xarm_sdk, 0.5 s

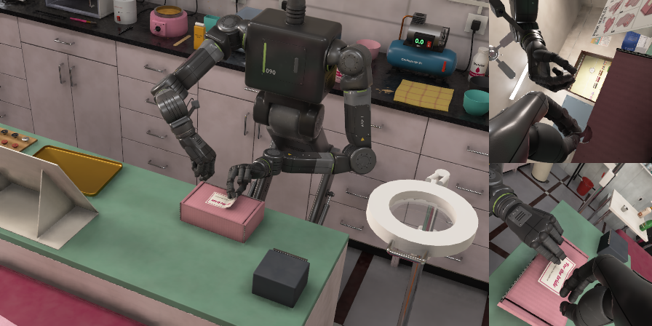R 541 -55 951, 0 -10 -99, 1 99 -10, 3, tips 15 38 124, 24 55 125, 6 56 125, -10 40 66, -22 39 59. L 504 41 885, 90 18 -40, -43 50 -75, 0, tips 16 -43 123, 23 -53 126, 7 -54 125, -10 -43 56, -22 -42 51. Camera 1910 685 2005, -77 -34 -54, -43 90 5
right.set_servo_cartesian([540.9, -55.4, 951.1, -174.0, 0.0, 179.2])
right.set_gripper_position(24)
right.move_thumb(14.7, 37.8, 124.3)
right.move_index(23.9, 55.3, 125.3)
right.move_middle(6.2, 55.7, 125.1)
right.move_ring(-9.9, 40.1, 66.2)
right.move_little(-21.7, 39.1, 59.3)
left.set_servo_cartesian([504.5, 40.5, 885.0, -118.0, 32.1, -94.5])
left.set_gripper_position(0)
left.move_thumb(15.8, -42.6, 123.3)
left.move_index(23.2, -53.0, 125.9)
left.move_middle(6.8, -53.8, 124.8)
left.move_ring(-10.1, -43.2, 55.8)
left.move_little(-21.8, -41.6, 51.1)

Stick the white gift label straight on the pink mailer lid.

right.set_servo_cartesian([545.4, -3.4, 898.1, -173.9, 0.0, 179.2])
right.set_gripper_position(22)
right.move_thumb(14.6, 38.0, 124.8)
right.move_index(24.0, 55.5, 125.4)
right.move_middle(6.2, 55.5, 125.1)
right.move_ring(-10.0, 40.3, 65.7)
right.move_little(-21.2, 39.4, 58.5)
left.set_servo_cartesian([504.5, 41.2, 885.1, -118.0, 32.1, -94.5])
left.move_thumb(18.6, -55.9, 117.7)
left.move_index(21.7, -46.2, 123.5)
left.move_middle(6.3, -49.4, 122.8)
left.move_ring(-10.2, -43.5, 55.6)
left.move_little(-21.1, -40.8, 52.0)
